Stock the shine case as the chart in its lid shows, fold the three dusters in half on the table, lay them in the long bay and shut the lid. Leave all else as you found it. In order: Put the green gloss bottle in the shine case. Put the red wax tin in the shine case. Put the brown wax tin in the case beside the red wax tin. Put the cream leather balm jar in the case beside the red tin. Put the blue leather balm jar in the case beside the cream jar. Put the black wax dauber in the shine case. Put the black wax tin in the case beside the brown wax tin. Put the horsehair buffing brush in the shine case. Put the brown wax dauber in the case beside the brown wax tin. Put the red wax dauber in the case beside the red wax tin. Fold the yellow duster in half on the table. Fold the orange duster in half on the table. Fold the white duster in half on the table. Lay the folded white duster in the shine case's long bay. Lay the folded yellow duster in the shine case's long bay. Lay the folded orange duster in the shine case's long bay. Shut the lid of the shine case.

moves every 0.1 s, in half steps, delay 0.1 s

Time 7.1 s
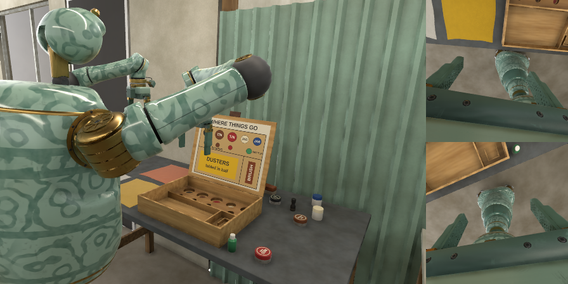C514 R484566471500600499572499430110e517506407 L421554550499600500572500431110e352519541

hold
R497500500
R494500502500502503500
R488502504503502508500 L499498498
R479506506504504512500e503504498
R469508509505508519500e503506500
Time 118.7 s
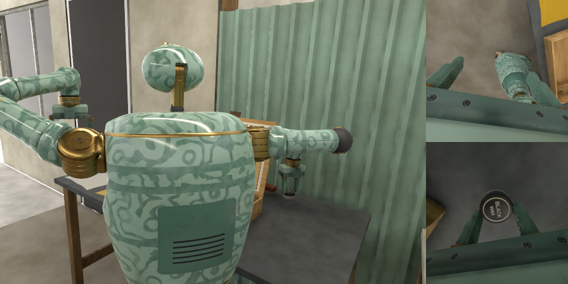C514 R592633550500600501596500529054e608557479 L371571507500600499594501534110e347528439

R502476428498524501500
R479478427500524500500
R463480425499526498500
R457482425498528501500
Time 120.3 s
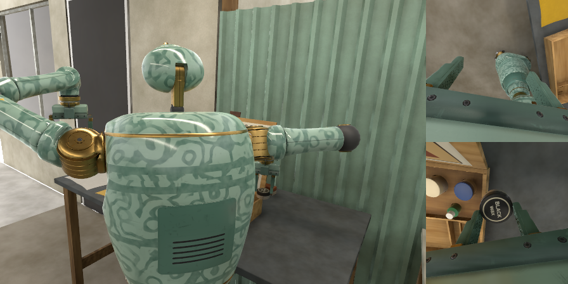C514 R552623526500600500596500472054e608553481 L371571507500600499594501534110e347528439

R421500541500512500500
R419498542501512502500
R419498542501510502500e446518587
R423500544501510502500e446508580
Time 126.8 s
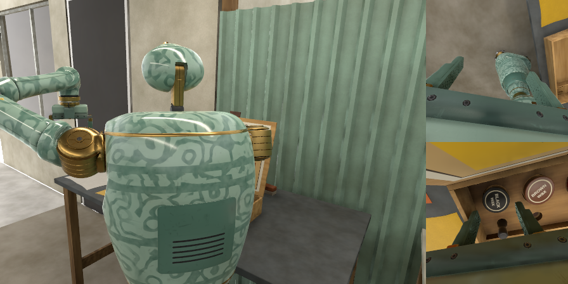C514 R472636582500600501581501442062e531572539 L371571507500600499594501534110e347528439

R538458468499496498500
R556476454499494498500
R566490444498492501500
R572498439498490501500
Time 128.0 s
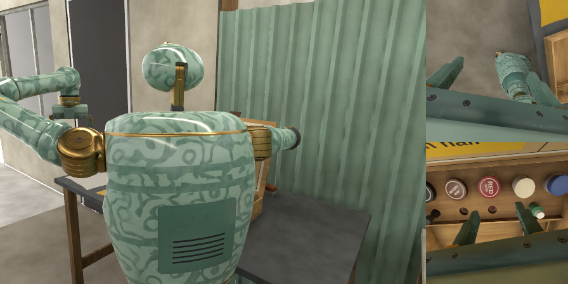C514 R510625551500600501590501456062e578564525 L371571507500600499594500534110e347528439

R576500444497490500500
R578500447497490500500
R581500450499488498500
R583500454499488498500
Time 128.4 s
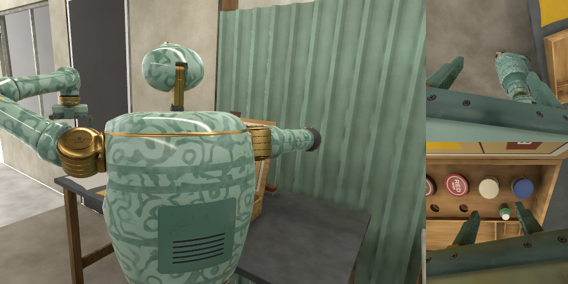C514 R526625539500600501593501463062e593562511 L371571507500600499594500534110e347528439

R584500455499488498500
R585500457499488498500
R584500458499488498500
R583500456499488498500
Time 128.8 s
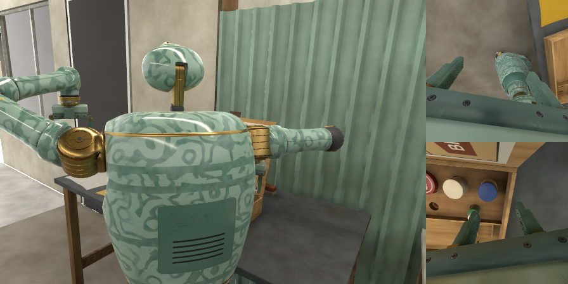C514 R544625530500600501596500471062e604556491 L371571507500600499594500534110e347528439

R583500456499486498500e523474399
R584500458499486498500e516480397
R582500459500488500500
R579500464499488498500
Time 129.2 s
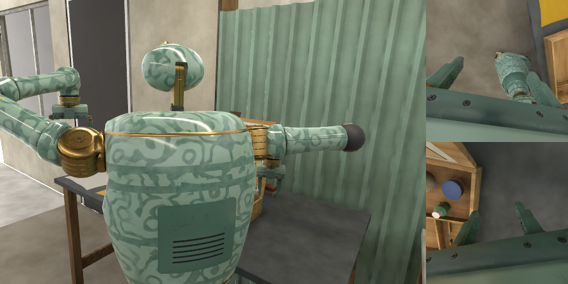C514 R564625520500600501598500482062e610549464 L371571507500600499594500534110e347528439

R573498477499486498500
R562498498503482500500
R553500517507476502504e498512468
R544500537510470503500e502520486
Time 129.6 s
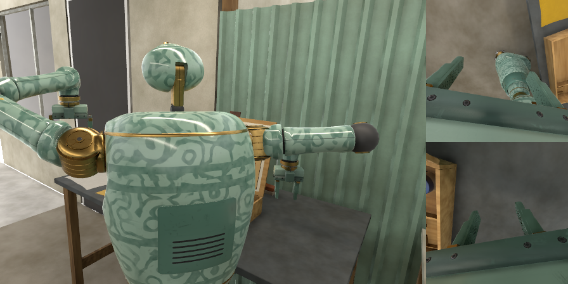C514 R578625517499600502600501494064e609548453 L371571507500600499594501534110e347528439

R536498550512468503500e502522506
R531498557512468503500
R531500560512466503503
R531500560512466503500
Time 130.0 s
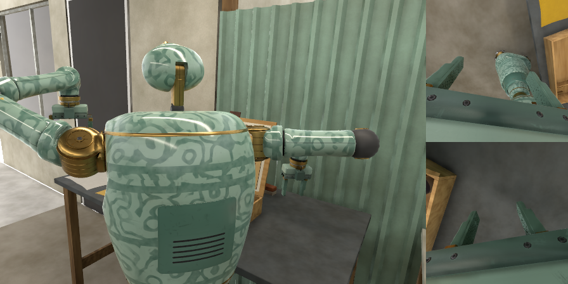C514 R585625526495599509599504515066e610551454 L371571507500600499594501534110e347527439

R531498560514468505500
R531498560514468505500e501524527
R530498558514468505504
R528498559514466505500
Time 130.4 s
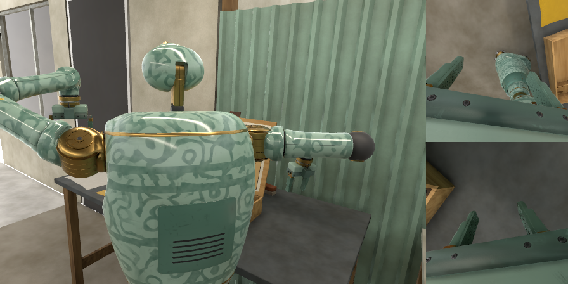C514 R592625539488598516592505539069e610555460 L371571507500600499594501534110e347528439

R528498559514466502500
R527498558514466502500
R521498560512468503500
R509502561511474504500
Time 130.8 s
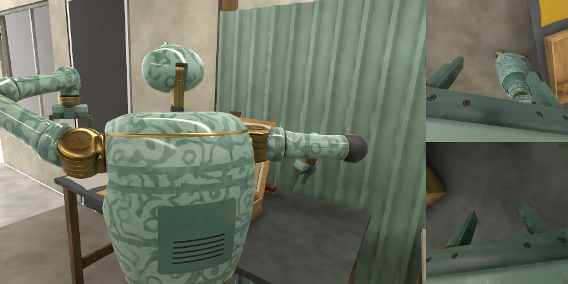C514 R598625552480596521579502562073e610558469 L371571507500600499594501534110e347528439

R496502566510480503503
R477504568
R462504572
R455508573
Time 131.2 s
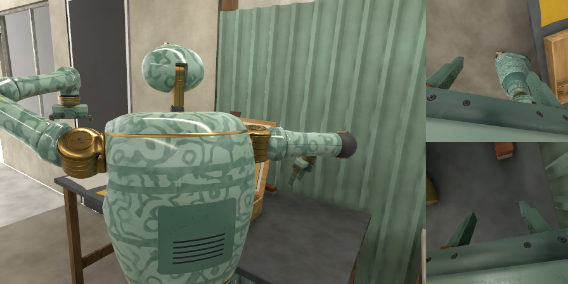C514 R596626568475594524569500573076e606558486 L371571507500600499594501534110e347528439

R451508574
R450508569
R452506562
R460504553e469492554
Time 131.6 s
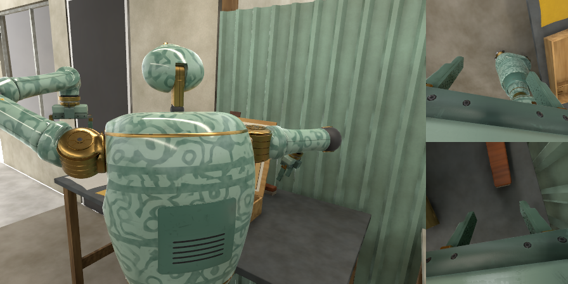C514 R587627582475594523569500573076e601558498 L371571507500600499594501534110e347528439

R469502544
R475500537
R481504525
R488502514
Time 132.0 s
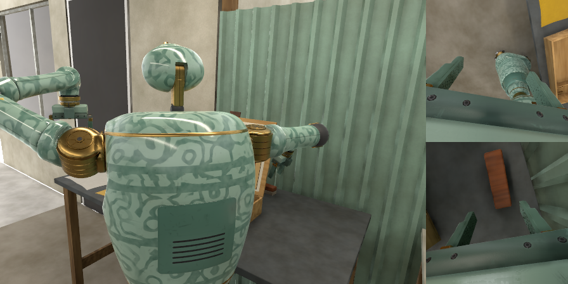C514 R580628592475594523569500572076e595557509 L371571507500600499594501534110e347528439

hold
hold
hold
hold
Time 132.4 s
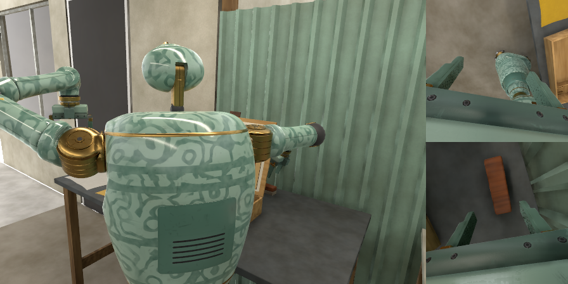C514 R578629594475594524569500572076e594557511 L371571507500600499594501534110e347528439

R498506504500500500497
R495512506500500500495
R491520512
R489526516500500500496
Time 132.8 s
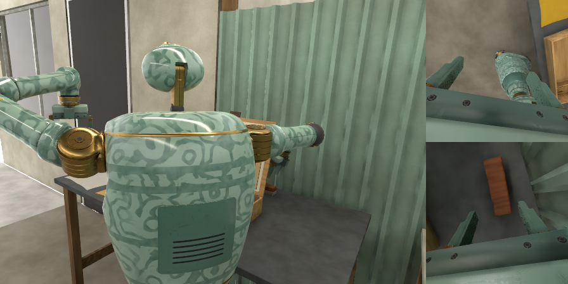C514 R577631595475594524569500572071e592558513 L371571507500600499594501534110e347528439

R487534520
R487540520
R486542518
R487542515
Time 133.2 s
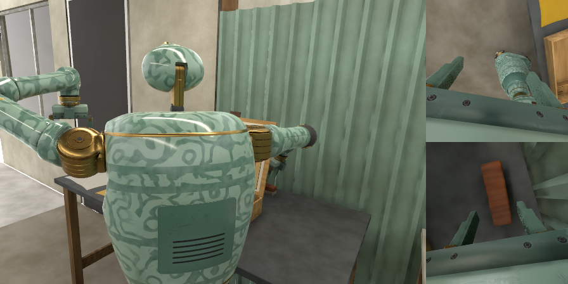C514 R575638598475594523569500572067e588561517 L371571507500600499594501534110e347528439

R490540513
R490534510
R493526508
R495520504
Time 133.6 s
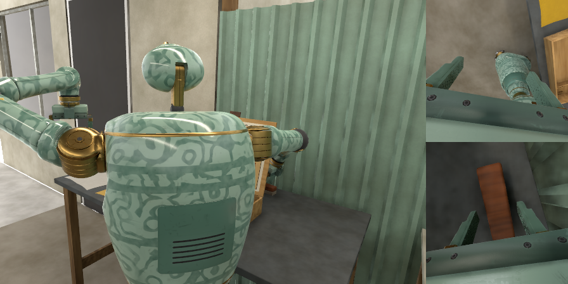C514 R572646601475594523569500572067e582566522 L371571507500600499594501534110e347528439

R498510501
hold
hold
R500498500500500500492
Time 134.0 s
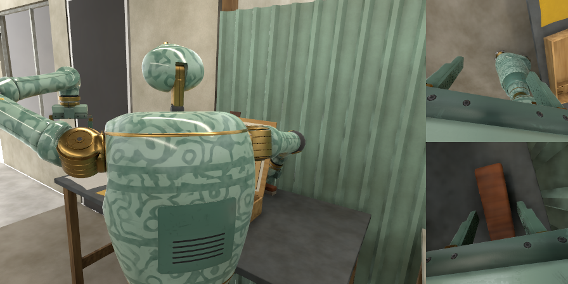C514 R572649602475594524569500572067e580568523 L371571507500600499594501534110e347528439

hold
hold
R502498499500500500492
hold
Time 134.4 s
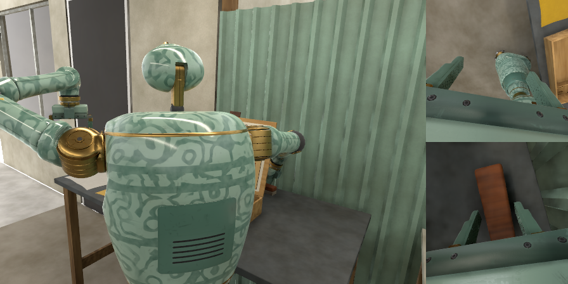C514 R572649602475594523569500572050e580568523 L371571507500600499594501534110e347528439

R502498499500500500492
R500500500
R499500498500500500492
hold
